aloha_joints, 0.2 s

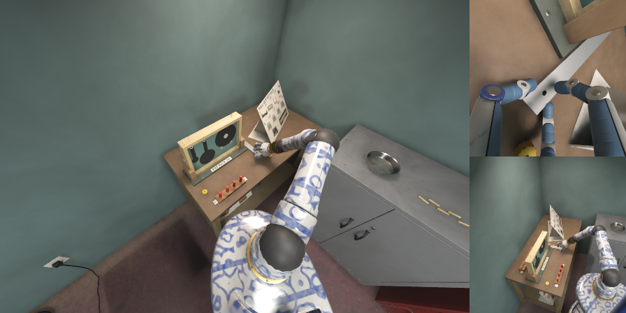R joints 47 70 27 84 46 16 -52, 654 -170 22, 57 30 -76, 74 -58 32, 33, tips 0 -26 146, 17 10 143, -24 14 146. Torso joints 576. Base. Camera 14 134 834, 61 -14 -78, -22 -97 0
[0.816, 1.227, 0.469, 1.470, 0.807, 0.285, -0.911, 0.23, 0.000, -0.026, 0.146, 0.017, 0.010, 0.143, -0.024, 0.014, 0.146, 0.576, 0.000, 0.000, 0.000]

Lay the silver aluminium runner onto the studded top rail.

[0.837, 1.217, 0.490, 1.504, 0.817, 0.255, -0.922, 0.14, 0.000, -0.024, 0.145, 0.020, 0.011, 0.144, -0.020, 0.011, 0.144, 0.576, 0.000, 0.000, 0.000]
